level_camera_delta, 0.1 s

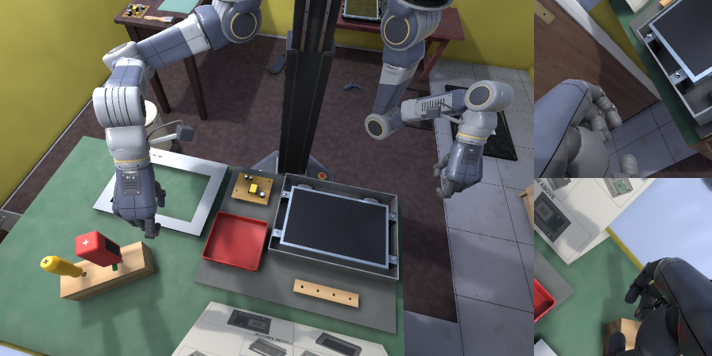R -225 531 221, 0 100 -1, 5 0 -100, 21, tips 17 20 107, 17 71 108, 6 43 74, -10 40 66, -21 39 60. L 457 615 350, 0 100 1, 19 -1 98, 20, tips 16 -20 107, 17 -68 108, 6 -44 74, -10 -40 66, -21 -39 60. Base. Camera 1576, 1 86 52, 100 -1 0

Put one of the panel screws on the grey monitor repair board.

R537515517500511500489t501509500i501495500m500500500l500500500 L484504490499505500493t501493500i500501500m500500500r500500500l500500500 B500500500
